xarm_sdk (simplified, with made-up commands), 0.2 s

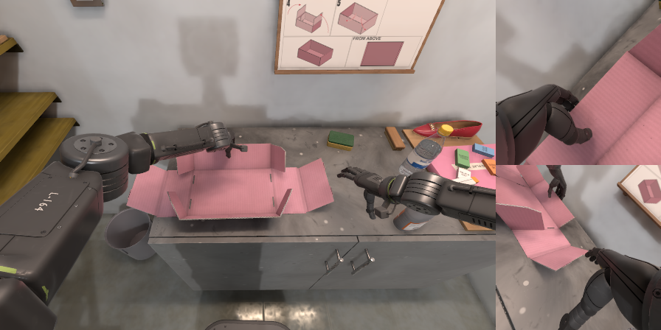R 473 -292 903, 5 4 -100, 91 41 6, 81, tips 13 -31 89, 18 110 90, 3 110 91, -11 111 87, -26 105 69. L 676 79 865, 7 0 -100, -99 9 -7, 35, tips 13 -17 104, 17 -70 105, 4 -59 105, -10 -60 102, -23 -64 92. Base. Head 2 51. Camera 130 0 1467, 62 2 -78, 3 -100 0
right.set_servo_cartesian([473.1, -291.9, 903.1, 176.7, -0.7, 114.1])
right.set_gripper_position(850)
right.move_thumb(12.6, -31.3, 88.9)
right.move_index(17.8, 110.1, 90.0)
right.move_middle(3.0, 110.4, 90.7)
right.move_ring(-10.6, 111.1, 87.5)
right.move_little(-25.9, 105.5, 69.4)
left.set_servo_cartesian([675.8, 79.4, 865.3, -175.9, 0.1, -95.0])
left.set_gripper_position(373)
left.move_thumb(12.7, -16.7, 104.5)
left.move_index(17.5, -70.0, 105.4)
left.move_middle(3.6, -59.2, 105.5)
left.move_ring(-10.4, -60.2, 102.2)
left.move_little(-22.9, -63.6, 92.2)
base.move(0.0, 0.0, 0.0)
head.move(1.6, 51.2)

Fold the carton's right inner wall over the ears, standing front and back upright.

right.set_servo_cartesian([463.0, -302.1, 887.6, 177.2, -0.2, 103.6])
right.move_thumb(12.3, -31.1, 88.9)
right.move_index(18.0, 109.7, 90.2)
right.move_middle(2.9, 110.5, 90.3)
right.move_ring(-10.6, 111.3, 87.4)
right.move_little(-25.5, 104.9, 70.1)
left.set_servo_cartesian([675.8, 79.6, 865.0, -175.9, 0.1, -95.0])
left.set_gripper_position(313)
left.move_thumb(12.7, -20.7, 104.5)
left.move_index(17.4, -70.4, 105.4)
left.move_middle(3.7, -53.7, 105.5)
left.move_ring(-10.4, -55.1, 102.2)
left.move_little(-22.9, -60.6, 92.2)
base.move(0.0, -0.1, 0.0)
